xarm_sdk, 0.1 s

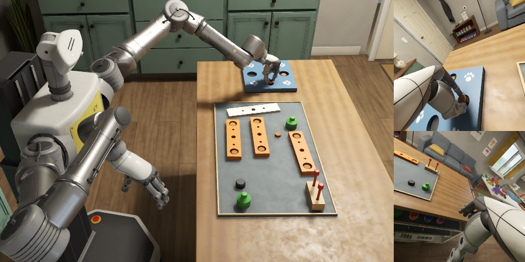R 378 -218 196, 0 0 -100, 98 -21 0, 104, tips 9 -10 133, 25 112 135, 7 113 135, -11 113 131. L 673 676 44, 2 2 -100, -64 -77 -3, 10, tips 15 -32 134, 17 -68 136, 7 -49 68, -11 -47 60. Base. Camera 699 -944 1052, -17 75 -63, 98 21 -2
right.set_servo_cartesian([378.4, -218.2, 195.9, -179.8, 0.1, 78.0])
right.set_gripper_position(850)
right.move_thumb(8.8, -10.0, 133.1)
right.move_index(24.9, 112.3, 134.9)
right.move_middle(6.5, 112.7, 135.3)
right.move_ring(-11.4, 113.1, 131.3)
left.set_servo_cartesian([672.6, 675.6, 43.9, -178.2, 0.0, -39.6])
left.set_gripper_position(83)
left.move_thumb(15.5, -31.7, 133.7)
left.move_index(16.6, -67.6, 135.5)
left.move_middle(6.9, -48.6, 67.9)
left.move_ring(-11.0, -46.6, 60.4)
base.move(0.0, 0.0, 0.0)

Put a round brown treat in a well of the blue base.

right.set_servo_cartesian([378.3, -217.9, 195.9, -179.8, 0.1, 77.9])
right.move_thumb(8.8, -9.9, 133.1)
right.move_index(24.9, 112.2, 134.9)
right.move_ring(-11.4, 113.0, 131.4)
left.set_servo_cartesian([672.6, 675.6, 42.8, -178.3, 0.0, -39.6])
left.set_gripper_position(89)
left.move_thumb(15.6, -31.2, 133.5)
left.move_index(17.0, -68.1, 135.2)
left.move_middle(6.9, -48.7, 68.0)
left.move_ring(-10.9, -46.6, 60.3)
